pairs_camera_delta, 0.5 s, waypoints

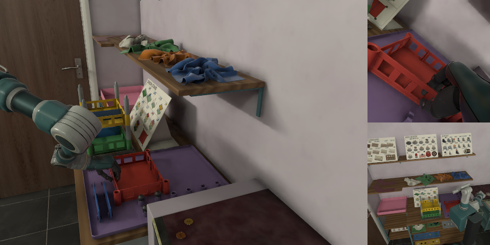R -282 218 1142, 31 80 52, 83 -49 25, 3, tips 15 33 124, 21 52 126, 4 51 125, -12 52 122, -28 61 109. Base. Camera 679, 1 -92 -38

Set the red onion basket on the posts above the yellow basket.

position x=+1 y=-35 z=-15 rotation rx=+1.4 ry=+1.1 rz=-2.6 grip=-3 thumb thumb_x=+1 thumb_y=+18 thumb_z=-6 index index_x=+0 index_y=-7 index_z=-4 middle middle_x=+0 middle_y=-4 middle_z=-2 ring ring_x=+0 ring_y=-5 ring_z=+0 little little_x=+0 little_y=-2 little_z=+0 | base forward=+0 left=+0 turn_left=+0.0
